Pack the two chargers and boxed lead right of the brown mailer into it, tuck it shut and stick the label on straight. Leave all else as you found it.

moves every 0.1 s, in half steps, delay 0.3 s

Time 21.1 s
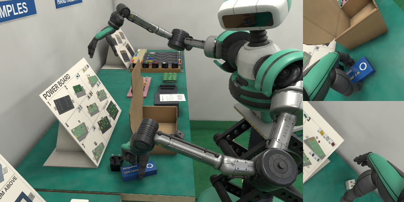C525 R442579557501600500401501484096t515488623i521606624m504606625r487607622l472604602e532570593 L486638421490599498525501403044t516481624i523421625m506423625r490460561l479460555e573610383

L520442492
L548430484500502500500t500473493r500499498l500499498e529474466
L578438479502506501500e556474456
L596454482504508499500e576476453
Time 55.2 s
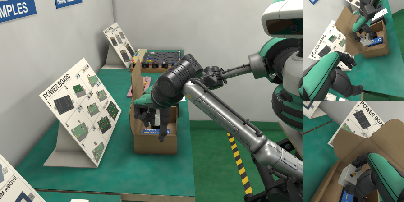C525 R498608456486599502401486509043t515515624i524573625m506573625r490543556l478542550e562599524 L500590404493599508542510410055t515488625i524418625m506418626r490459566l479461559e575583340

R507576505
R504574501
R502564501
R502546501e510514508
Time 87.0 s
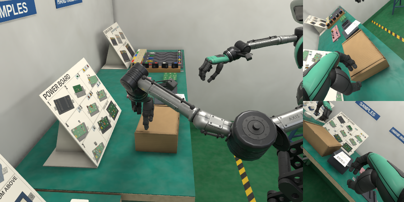C525 R561607540455588489414453479020t515529624i524564625m506565625r490540566l479539560e684567574 L494608446500600500487500401036t515479624i523428625m507427625r490460566l479461560e555582380

R447538451498524529500e464678417
R446542451501524528500e461668390
R452540463501516520500e466616407
R463534485e472556447
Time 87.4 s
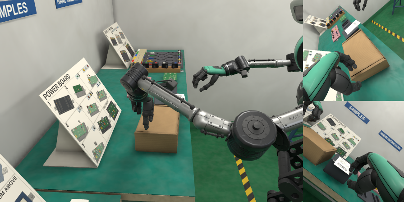C525 R552612532439579493421439491020t515529624i524564625m506565625r490540566l479539560e678596569 L494608446500600500487500401036t515479624i523428625m507427625r490460566l479461560e555582380

R477520498501502503500e484520479
Re494506494
hold
hold
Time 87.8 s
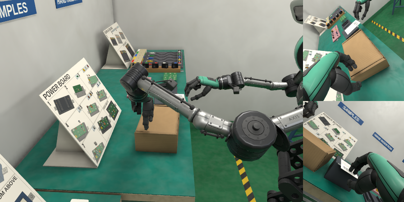C525 R540620525428570500430428500020t515529624i524564625m506565625r490540566l479539560e671621552 L494608446500600500487500401036t515479624i523428625m507427625r490460566l479461560e555582380

hold
R500500500
hold
R502500501
hold
R502498501
hold
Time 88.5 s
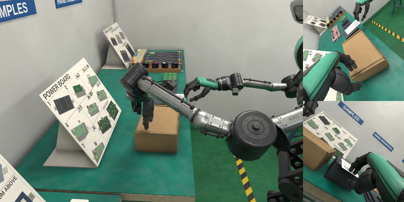C525 R540621525428570500430428500020t515529624i524564625m506565625r490540566l479539560e670622551 L494608446500600500487500401036t515479624i523428625m507427625r490460566l479461560e555582380

hold
R487498502
R473496503497502501500
R467496503
R470498502500500500500
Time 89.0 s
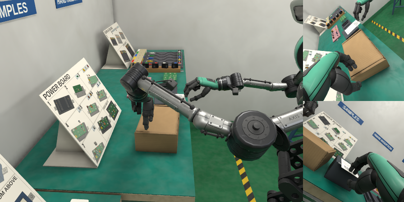C525 R540620525428570500430428500020t515529624i524564625m506565625r490540566l479539560e671622551 L494608446500600500487500401036t515479624i523428625m507427625r490460566l479461560e555582380

R481498500
R494498500
hold
Rt500502500i500498500m500497500
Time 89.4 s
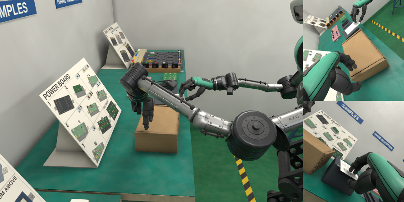C525 R534620526428569500431428501020t515529624i524564625m506565625r490540566l479539560e665623551 L494608446500600500487500401036t515479624i523428625m507427625r490460566l479461560e555582380

Rt500504500i500496500m500495500
Rm500495500
Rt500503500i500496500m500495500
Rt500503500i500496500m500495500
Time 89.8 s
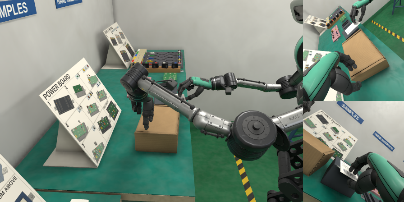C525 R533620526428569500431428501018t515530624i524563625m506563625r490540566l479539560e664623551 L494608446500600500487500401036t515479624i523428625m507427625r490460566l479461560e555582380

Rt500503501i500496501m500495500
Rt500503500i500496500
Rt500505500i500495500m500500499
Rt500503500i500495500m500497499
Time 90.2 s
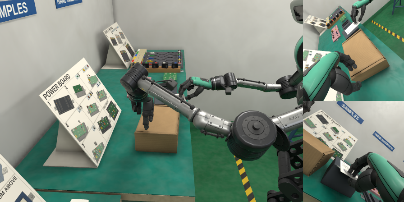C525 R533620526428569500431428501009t515534624i524558625m507557626r490540566l479539560e664623551 L494608446500600500487500401036t515479624i523428625m507427625r490460566l479461560e555582380

Rt501508498i499497499m499495498l500500499
Rt501510497i498497498m499494498r500501498l500500498
Rm499495498r500500497l500500497
Rm500495498r500500497
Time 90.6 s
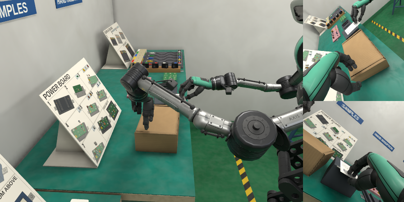C525 R533620526428569500431428501006t515534625i525555626m507556626r490540566l479539560e664623551 L494608446500600500487500401036t515479624i523428625m507427625r490460566l479461560e555582380

Rr500500497l500501498
Rt502508497i500496498m500494497l500501498
R497502501t501509497r500501498
R496488501t501510497i499495499m499493497r500501498l500500498
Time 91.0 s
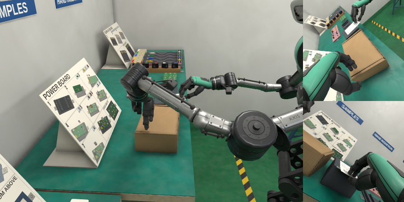C525 R533619526428569500431428501003t514537624i523554625m506556626r490540563l479539557e664623551 L494608446500600500487500401036t515479624i523428625m507427625r490460566l479461560e555582380

R491474501501500496500
R487460502t501509497i498494498m499494497r499501498l500501498
R487452502t501509497i498493497m500493497r499501498
R487448502t501510496i499493497l500501498
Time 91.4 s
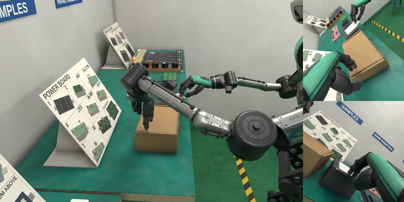C525 R533618526428569500431428501000t515540623i524554625m506554625r490541560l478540555e663622551 L494608446500600500487500401036t515479624i523428625m507427625r490460566l479461560e555582380

R487448502t501511496i499492497m500493497r500501498
R487448500t501512495
R490448498m499493497r500501498e471480515
R494448500l500500499e476478515
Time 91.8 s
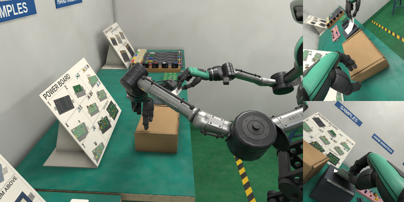C525 R529608526429570501430429500000t515541623i523552625m506552625r490542558l478541552e657619554 L494608446500600500487500401036t515479624i523428625m507427625r490460566l479461560e555582380

R498448499e478480513
R500450500e481482510
R502460501e486484510
R502474501
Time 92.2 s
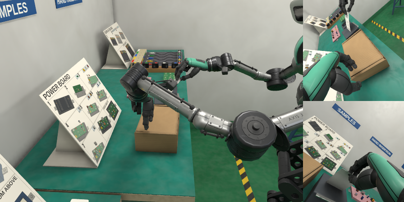C525 R528597526429570501430429500000t515541623i524552625m506552625r490543556l478541551e651615557 L494608446500600500487500401036t515479624i523428625m507427625r490460566l479461560e555582380

hold
hold
hold
R488500474499502502500 L498496499
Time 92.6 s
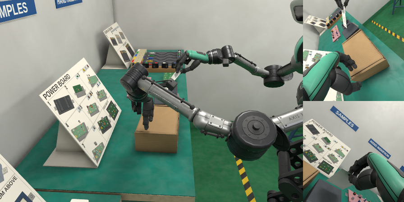C525 R528590526429570501430429500000t515541623i524552625m506552625r490543556l478541551e648611559 L494608446500600500487500401036t515479624i523428625m507427625r490460566l479461560e555582380

R474500448499504502500 L496494501
R463500425500506500500 L494496498
R459502413502508501500
R457502408501508503500
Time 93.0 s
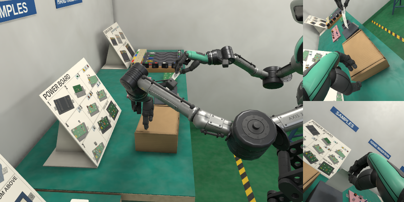C525 R527590524428570501430428500000t515541623i524552625m506552625r490543556l478541551e646612558 L494608446500600500487500401036t515479624i523428625m507427625r490460566l479461560e555582380

R457500408501508503500
R457502408501508503500e435504426 L502498501
R457502408501508503500e439488440
R457502408501506503500t500512496e436468460
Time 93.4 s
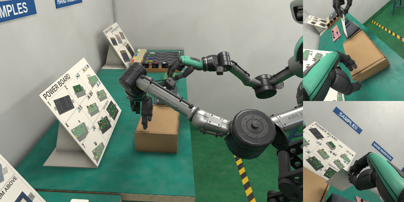C525 R517590504428569505431428505000t515541623i524552625m506552625r490543556l478541551e631618544 L493608446500600500487500401036t515479624i523428625m507427625r490460566l479461560e555582381

R458504415501506503500e438462465
R467506433499506502500e455476458
R476504449500504500500e471488458
R489500473
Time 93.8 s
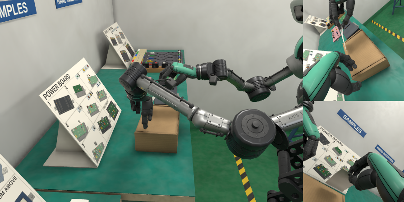C525 R508591484428568510432427508000t515541623i524552625m506552625r490543556l478541551e618616531 L493608446500600500487500401036t515479624i523428625m507427625r490460566l479461560e555581381

R499498491
hold
hold
R500508500
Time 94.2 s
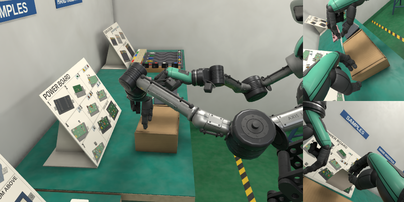C525 R503592475428568512432427509000t515541623i524552625m506552625r490543556l478541551e610612523 L493608446500600500487500401036t515479624i523428625m507427625r490460566l479461560e555582381

R502514501502502501500
R504518501
R504516499
R514518497
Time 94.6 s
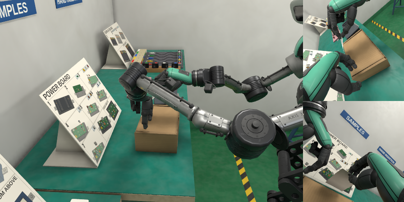C525 R503593475428568512432427509000t515541623i524552625m506552625r490543556l478541551e611612523 L493607446500600500487500401036t515479624i523428625m507427625r490460566l479461560e555582381

R525520496
R529522496
R529522498 L501500504
R527524497 L501502528
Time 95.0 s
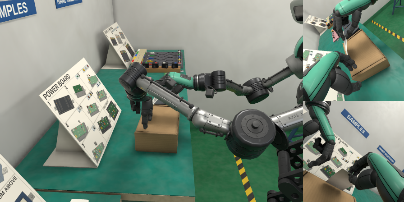C525 R505596475428568513433427509000t515541623i524552625m506552625r490543556l478541551e613614523 L493607446500600500487500401036t515479624i523428625m507427625r490460566l479461560e555582381

R525526496 L501502556
R522528497e516512508 L501504579
R517532500e516510508 L502508594499500502500
R515532499e518510504 L507514598
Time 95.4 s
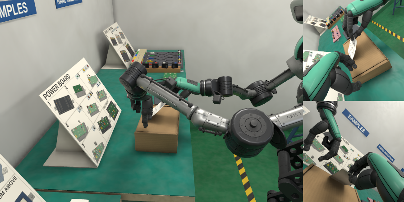C525 R511602474428568513433427509000t515541623i524552625m506552625r490543556l478541551e617619524 L493608450501600500487500401036t515479624i523428625m507427625r490460566l479461560e554582382

R513534498e518512502 L511518593
R511534498e516512502 L509518576
R507532498t499511496e513510500 L507514556
R503520499 L504508529
